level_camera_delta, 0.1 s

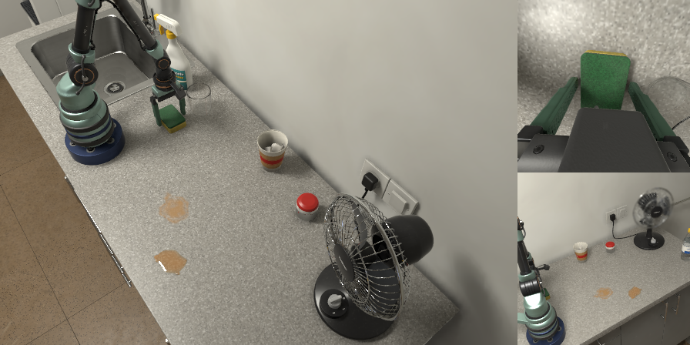R -281 1054 1040, -3 100 -1, 80 3 60, 80. Camera 1081, 1 79 61, 100 -1 0

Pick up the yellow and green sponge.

R500505500501500500500
